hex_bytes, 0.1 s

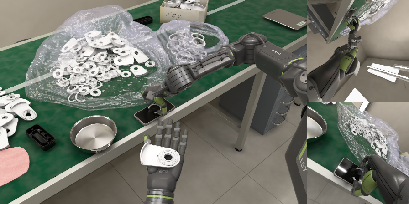R 3 710 763, 0 100 0, -64 0 77, 27, tips 16 18 107, 16 76 108, 6 44 64, -10 41 57, -22 41 52. L 6 467 443, -6 -88 48, -25 -45 -86, 28, tips 55 -104 75, 26 -141 100, 5 -153 102, -17 -144 97, -40 -123 85. Camera 725, 0 66 75, 100 0 0

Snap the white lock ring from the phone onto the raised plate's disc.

7FF8007CD800800800DEB800800800800800800800800800800800800800800800800800800800800800B4F800800800800800800800800800800800800800800800
